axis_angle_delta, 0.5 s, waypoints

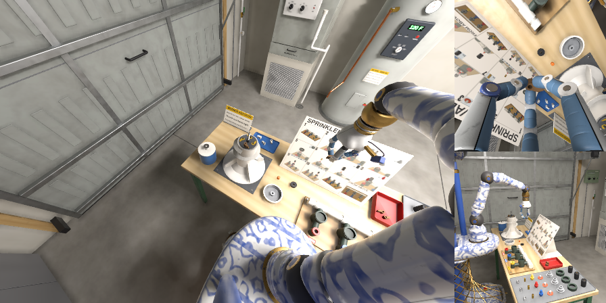R 476 21 1008, 0 0 -100, -28 96 1, 10, tips 0 -13 147, 12 6 147, -11 7 147. Base. Camera 0 190 1484, 48 31 -82, 54 -84 0

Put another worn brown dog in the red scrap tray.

position: 2.7 -18.4 -8.8; rotation: -0.01 -0.01 -1.00 28.3; gripper: 0.0; thumb: 0.0 0.5 -0.2; index: -0.6 -0.3 -0.3; middle: 0.5 -0.5 -0.4
base: 0.0 0.0 0.0
